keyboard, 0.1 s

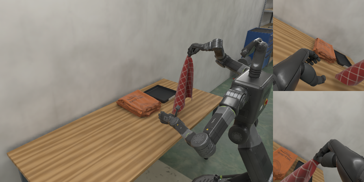R 413 453 1594, -40 85 36, -63 -53 57, 0, tips 12 50 123, 22 45 124, 3 56 128, -13 47 121, -28 49 109. L 244 826 1339, 35 37 86, 93 1 -38, 50, tips 15 -14 124, 21 -79 126, 4 -79 125, -13 -80 122, -28 -81 110. Base. Camera 992, 1 43 90, 100 -2 0

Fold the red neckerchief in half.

-
